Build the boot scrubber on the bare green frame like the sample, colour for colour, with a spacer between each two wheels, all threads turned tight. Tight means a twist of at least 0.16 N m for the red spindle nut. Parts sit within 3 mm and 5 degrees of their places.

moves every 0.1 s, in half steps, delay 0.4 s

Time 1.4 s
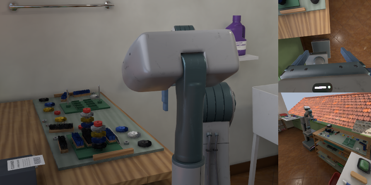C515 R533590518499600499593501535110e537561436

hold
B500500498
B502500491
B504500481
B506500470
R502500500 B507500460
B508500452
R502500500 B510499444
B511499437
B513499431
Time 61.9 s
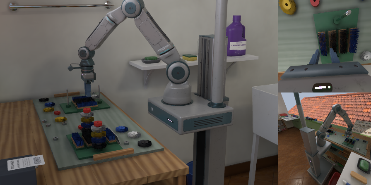C515 R427624696497600499466500594046e491511673

R398494561495512517503
R398502563495512517500
R400508564497514520500
R398514563497514520500
R400518562497512520500
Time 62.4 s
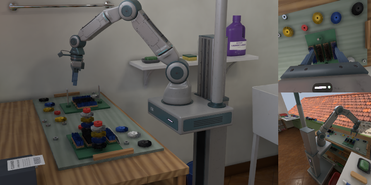C515 R405613709484599496475500597074e487514679

R400524562497512518500
R402528562499512518500
R408532558500512516500
R415538552500510516500
R428552545500510515500
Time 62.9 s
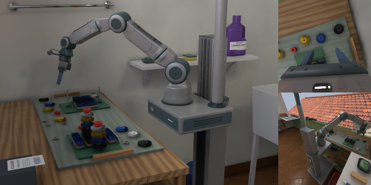C515 R380616726469595495486501599074e474530690

R438564539501508513500
R456566525499506510500
R475560514
R489536503
R494518500
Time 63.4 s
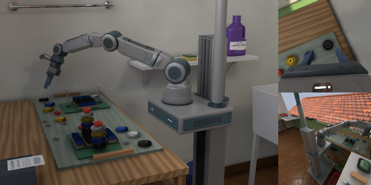C515 R359625739457590498495500600074e462554700

hold
R498504499
hold
hold
R500498500
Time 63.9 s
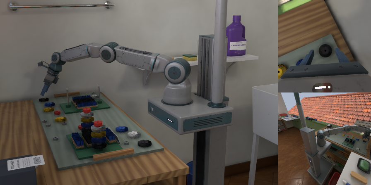C515 R354636742454589498497500600074e459570703

hold
hold
R502518501
R501536502
R501546502
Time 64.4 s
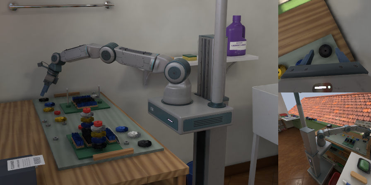C515 R354636742454589498497500600074e459571703

R501538502
R502522501
hold
hold
R501500498500500500460
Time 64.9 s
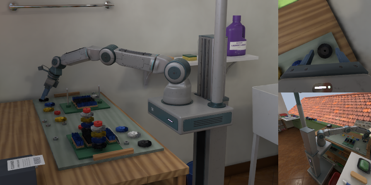C515 R354642743454589498497500600074e458573704

R500500500500500500460
R500500500500500500460
R500500500500500500490
R500500500500500500490
R500500500500500500490
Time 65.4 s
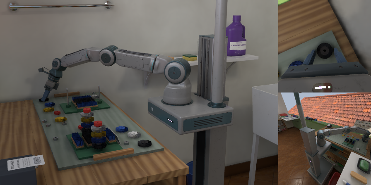C515 R354644743454589498497500600057e458574704

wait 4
R505482495
R511464489
R521450477
R532454467500498500500e516406471
R539456457500494500500
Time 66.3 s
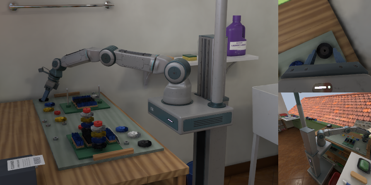C515 R354644743454589498497500600057e458575704

R547454451500494500500
R553450442500494500500
R561448436501492498500
R565448431499492498500
R567446429499492498500
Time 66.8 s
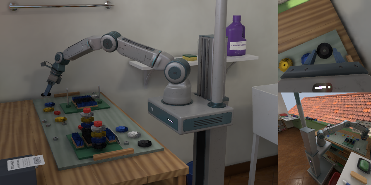C515 R361633735453588498495500600057e462555699

R568446427498492499500
R568448425500490500500
R568452425501492498500
R565458429501492498500
R554476440
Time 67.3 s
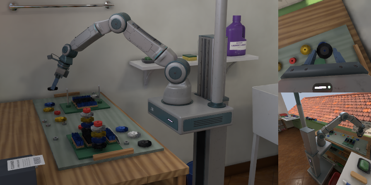C515 R376620718454589495489500599057e474530691

R540494459
R518506478498498499500
R500508492
hold
R496504501
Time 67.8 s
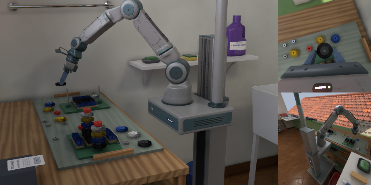C515 R392611701454589492483499598057e489513682

R498502499
hold
hold
hold
hold
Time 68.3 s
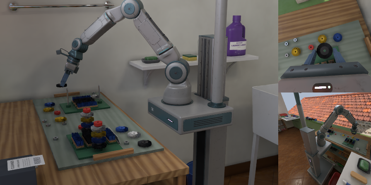C515 R393612699454589491482500598057e490513682

R516500502
R530502504
R536502506
R529504506
R517508505
R508508502
R502510501
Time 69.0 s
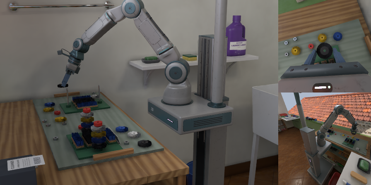C515 R395612700454589491482500598057e491511682

R500512500
R500516500
R500518500
R500514500
hold
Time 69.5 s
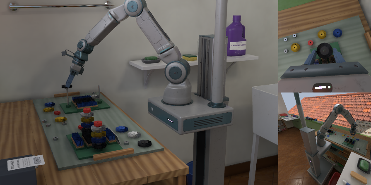C515 R399614700454589491482500598057e493510683

hold
hold
R500528500
R500558500
R500582500
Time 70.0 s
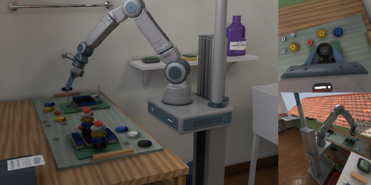C515 R399617700454589491482500598057e492511685

R500582500
R502572501
R500554500500500500511
R500530500
hold
hold
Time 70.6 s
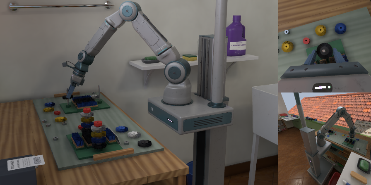C515 R399631700454589492482500598057e486517690

hold
hold
R500472500
R500444500501502498497
R501414496502502494500
